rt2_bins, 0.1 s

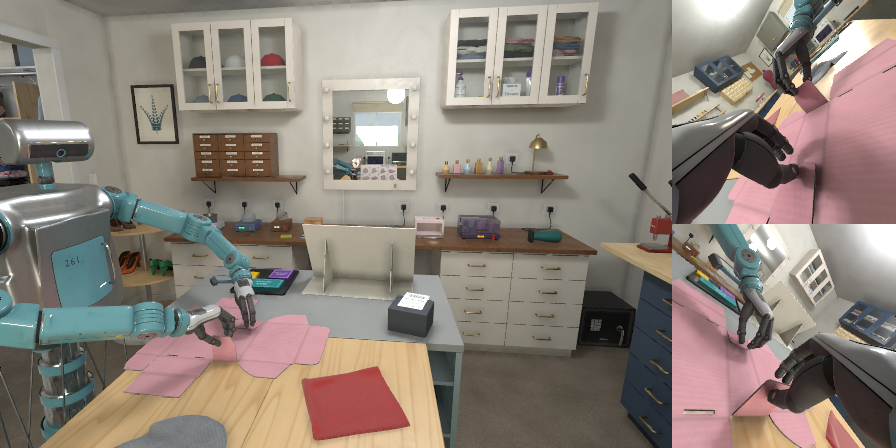R 593 -107 71, 28 39 -88, 51 71 48, 19, tips 15 29 125, 21 63 125, 4 63 125. L 603 52 31, 22 -32 -92, -50 78 -38, 15, tips 15 -32 124, 21 -62 125, 4 -63 125. Base. Camera 1005 -979 585, -12 97 -22, 99 12 -1

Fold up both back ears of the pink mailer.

0 128 136 127 123 132 128 211 128 128 128 128 128 128 128 128 128 128 128 128 128 128 128 157 128 128 128 128 128 128 128 128 128 128 128 128
